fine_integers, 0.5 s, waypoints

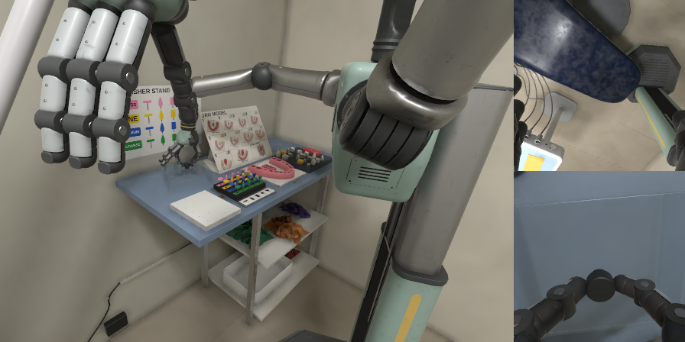R 691 -292 88, 4 5 -100, 74 67 6, 21, tips 0 -20 145, 23 102 130, 0 19 146, -23 101 130. L 319 460 457, 0 0 -100, 0 -100 0, 126, tips 0 76 145, 23 -74 147, 0 -74 147, -23 -74 147. Base. Camera 164 676 520, 21 -90 -39, -97 -25 7
69069,-29201,8806,12570,28584,924,2112,0,-1958,14457,2303,10159,12986,0,1924,14624,-2303,10145,13014,31934,46018,45711,31401,-1,-29,12610,0,7573,14487,2303,-7409,14653,0,-7409,14653,-2303,-7409,14653,0,0,0

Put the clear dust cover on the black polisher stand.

69025,-29148,11806,12569,28586,921,422,0,-1100,14216,2303,8899,13956,0,492,14196,-2303,8902,13967,31946,46038,45700,31405,-7,-10,12610,0,7573,14487,2303,-7409,14653,0,-7409,14653,-2303,-7409,14653,-7,5,1
